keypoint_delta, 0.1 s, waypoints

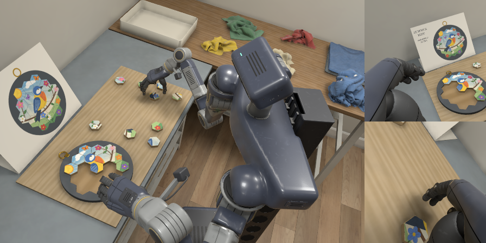R 2 1064 1159, 0 100 -1, -99 0 -13, 82, tips 15 -2 124, 24 95 125, 6 95 125, -10 40 66, -22 39 59. L -39 738 430, 1 87 50, 89 21 -39, 96, tips 15 12 123, 21 -106 124, 4 -106 125, -13 -107 122, -28 -104 102. Base. Camera 1122, 10 73 67, 99 -13 0

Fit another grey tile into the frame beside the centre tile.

R503505508495499501504499502t500500500i500500500m500499500r500500500l500500500 L500500500 B500500500
